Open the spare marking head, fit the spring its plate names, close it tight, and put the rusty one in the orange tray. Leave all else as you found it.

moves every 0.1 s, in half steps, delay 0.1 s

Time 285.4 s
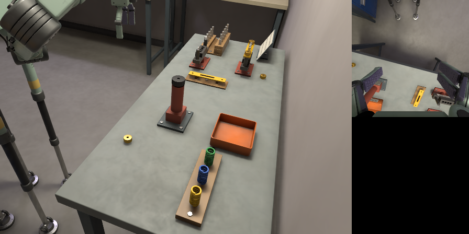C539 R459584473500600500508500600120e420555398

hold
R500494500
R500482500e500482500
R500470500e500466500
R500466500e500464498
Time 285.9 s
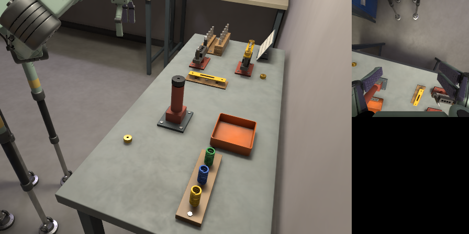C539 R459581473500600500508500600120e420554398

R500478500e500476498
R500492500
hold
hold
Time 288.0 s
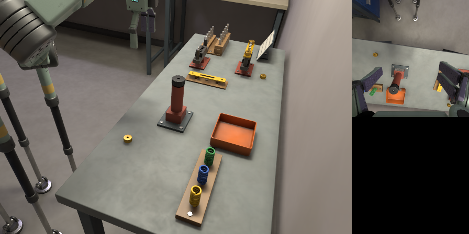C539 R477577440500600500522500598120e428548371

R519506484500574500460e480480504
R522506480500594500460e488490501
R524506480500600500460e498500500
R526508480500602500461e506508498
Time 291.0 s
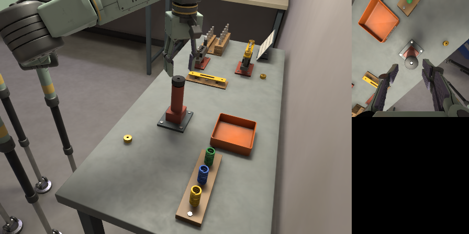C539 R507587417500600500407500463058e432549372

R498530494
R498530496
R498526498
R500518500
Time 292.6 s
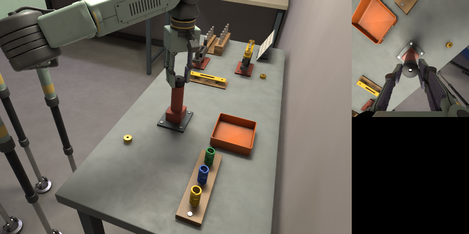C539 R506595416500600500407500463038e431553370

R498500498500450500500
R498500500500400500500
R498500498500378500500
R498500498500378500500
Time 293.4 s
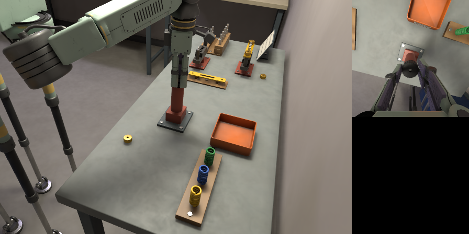C539 R507595416501600500505500400038e435561368

R496500494498378502500e498500498
R495500492498376500500e500504498
R497500492498378500500e498498500
R497500490498376500500e500500500
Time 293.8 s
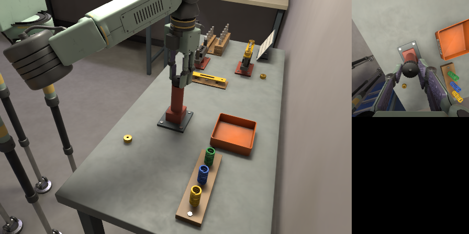C539 R506595417501600501581500442038e435561368

R499500490498378500500e498498500
R499500490498378500500e496492502
R501500490498378500500e498496500
R501500490498378498500e498496500
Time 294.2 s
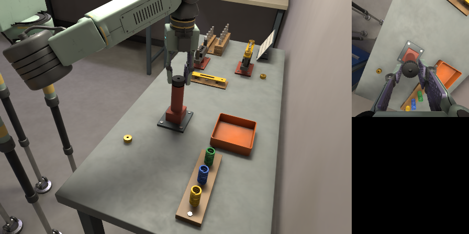C539 R506595417500600501596500528038e435561368

R503500490498378498500e500500500
R503500490498378498500e498498500
R503500492498378498500e500504498
R505500492500384498500e506514498
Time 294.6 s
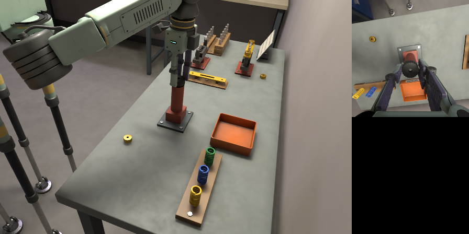C539 R505595417499600501539500592038e435561368

R505500494500428498500
R505500494500472498500
hold
hold
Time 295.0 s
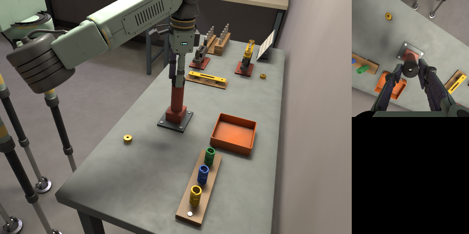C539 R505595416499600500484500599038e436563368

R506500496500502498512
hold
R504500496
R500500498500500498500
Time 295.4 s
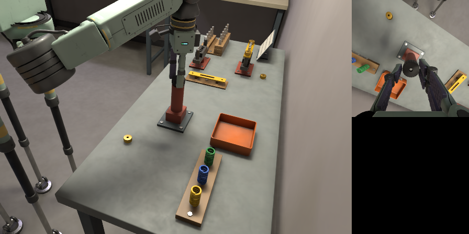C539 R506595416499600500484500599044e436563368

R500498500500508498500
R500500500500550500500
R500500500500594500500
R500500500500616500500
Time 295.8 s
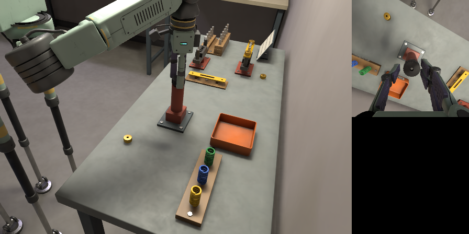C539 R506595416500600500499500600050e435562368

R500500500500622500500
R500500500500620500500e477454512
R500500502500622500500e487474507
R500500502500620500500e498498500
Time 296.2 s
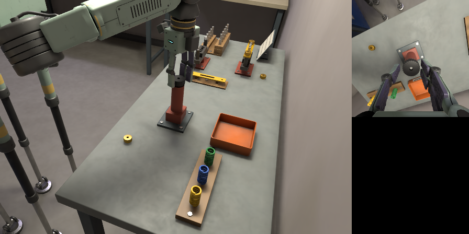C539 R506595416500600500576500564050e431553370

R500502500500622500500e500504496
R500500500500624500500e500506496
R500500500500622498500e498500500
R500500500500620500500e500504498
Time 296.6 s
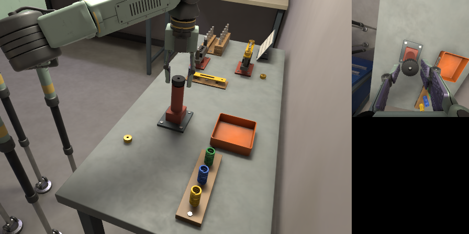C539 R506595416500600500598500480050e431553370

R500500500500622500500e500500500
R500500502500624500500e500500500
R500502502500620500500e502502500
R500500500500620500500e498498500
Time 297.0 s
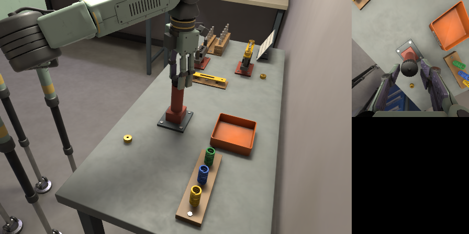C539 R506595416500600500546500411050e431553370

R500500500500620500500e498496500
R500500500500622500500e498498500
R500500500500624500500e502506498
R500502500500620500500e500504498
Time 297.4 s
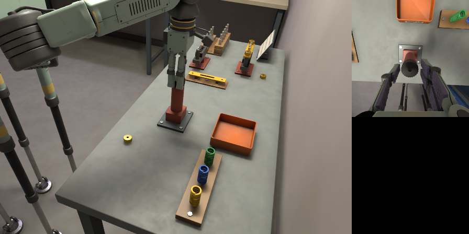C539 R506595416500600500459500409050e431552370

R500500502500622500500e500498500
R500500502500622500500e502502500
R500500500500622500500e498496502
R500502500500620500500e496490504
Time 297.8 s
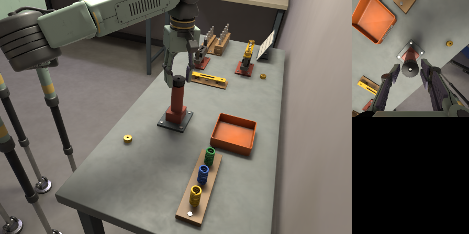C539 R506595416500600500403500475050e431553370

R500500500500614500460e498492502
R500500500500572500460
R500500500500528500460
R500500500500504500460
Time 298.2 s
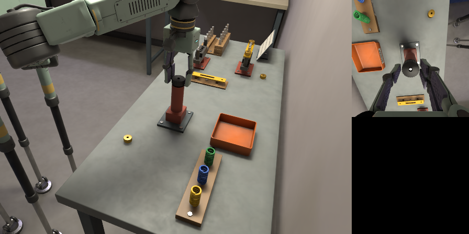C539 R506595416500600500412500548043e430551370

R500500500500500500490
R500500500500500500490
R500500500500492500490
R500500500500450500500
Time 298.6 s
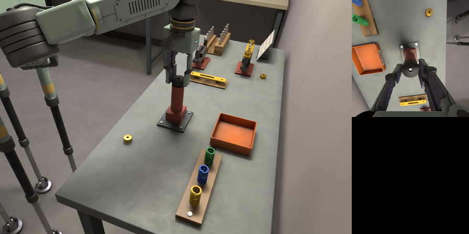C539 R506595416500600500413500550038e430551370

R500500500500404500500
R500500500500384500500e521548488
R500500500500380500500
R500500500500378500500e514530495
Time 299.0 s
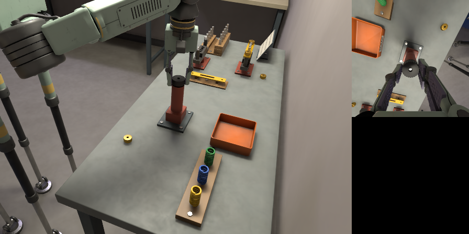C539 R506595416500600500400500494038e433557368

R500500500500380500500e504510498
R500500500500378500500e502502500
R500500498500378500500e500500500
R500500498500380500500e500500500
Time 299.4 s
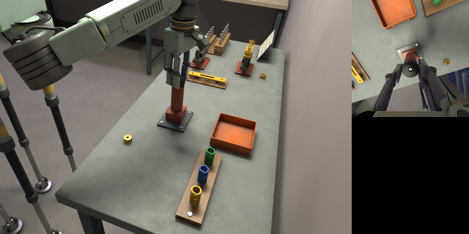C539 R506595416500600500443500418038e435561368

R500500498500378500500e500500500
R500500498500378500500e496492500
R500500498500376500500e500500500
R500500498500376500500e500500500
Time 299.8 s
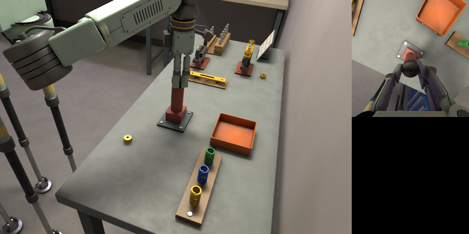C539 R506595417500600500528500404038e435561368

R500500498500378500500e502504500
R502500498500378500500e498496500
R502500498500376500500e502502500
R502500498500380500500e500500500
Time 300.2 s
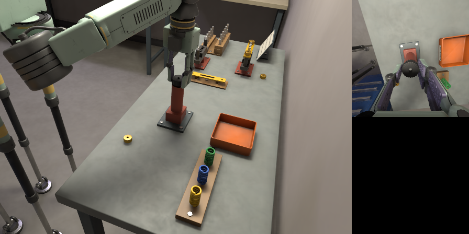C539 R506595417500600500593500463038e435561368

R502500498500380500500e502504500
R502500498500380500500e500496502
R502500498500380500500e502502500
R502500498500378500500e500496502
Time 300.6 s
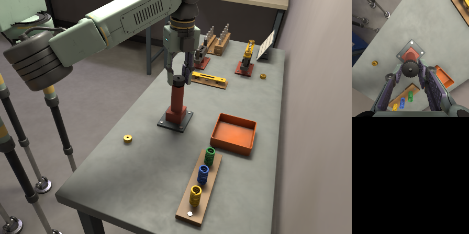C539 R506595416500600500587500549038e435561368

R502500500500376500500e502502500
R502500500500380500500e500498502
R502500500500386500500e500500500
R502500500500428500500
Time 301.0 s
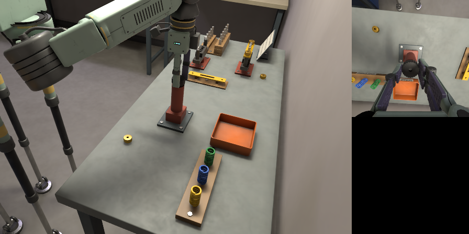C539 R506595416500600500516500599038e435561368

R502500500500474500500
hold
hold
R502500500500500500512
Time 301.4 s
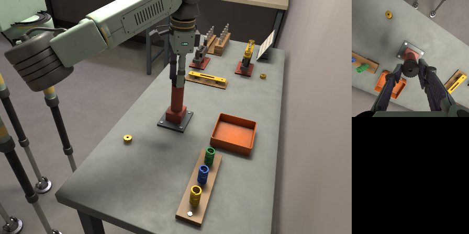C539 R506595416500600500484500599038e435562368

hold
hold
hold
hold
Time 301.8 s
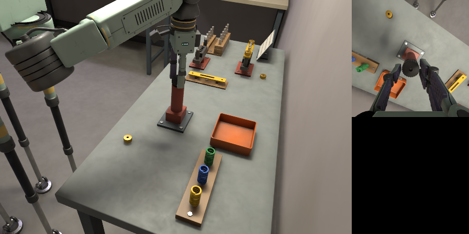C539 R506595416500600500483500599048e436562368

hold
R498500500500510500500
R498500500500550500500
R500500500500594500500
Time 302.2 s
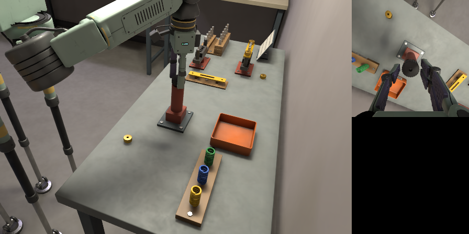C539 R506595416500600500486500599050e435562368

R500500500500618500500
R500500500500620500500e477454512
R500498498500620500500e487472507
R500498500500622500500e492486503
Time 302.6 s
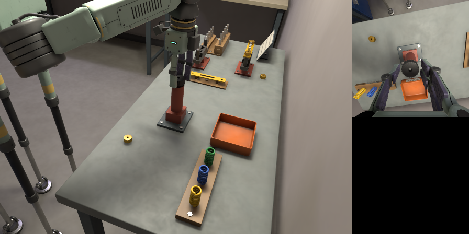C539 R506595416499600500559500580050e432554370

R500500500500620500500e500502498
R500500500500622500500e498500500
R500500500500624498500e500502500
R500500500500622500500e500502498
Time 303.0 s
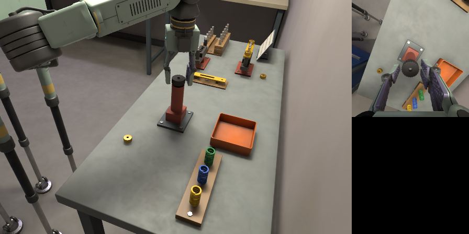C539 R506595416500600500600500503050e431553370

R500500500500624500500e500498500
R500500500500620500500e502502500
R500500500500624500500e500498502
R500500500500620500500e500500500
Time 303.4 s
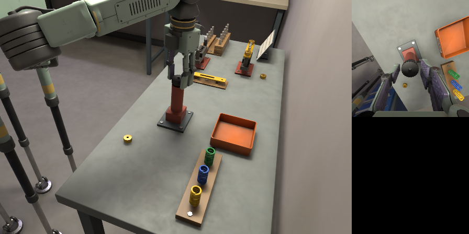C539 R506595416500600500564500424050e431553370

R500500500500622500500e500500500
R500500500500622500500e500500500
R500500500500624500500e502502500
R500500500500624500500e498496502
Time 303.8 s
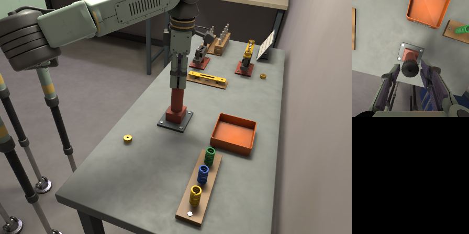C539 R506595416500600500481500402050e431552370

R500500500500620500500e500502500
R500500500500622500500e500500500
R500500500500620500500e500500500
R500500500500622500500e502502500
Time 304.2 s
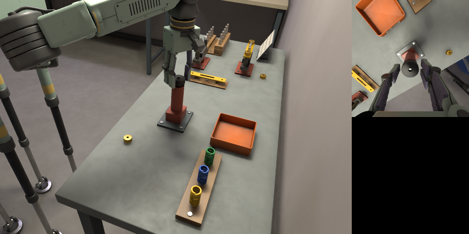C539 R506595416500600500411500454050e431552370

R500500500500620500500e500496502
R500500500500614500460
R500500500500570500460
R500500500500526500460
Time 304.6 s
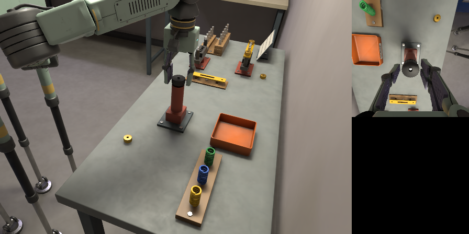C539 R506595416500600500408500539049e430550371

R500502498500504500460
R500500500500500500490
R500500500500500500490
R500500500500490500490
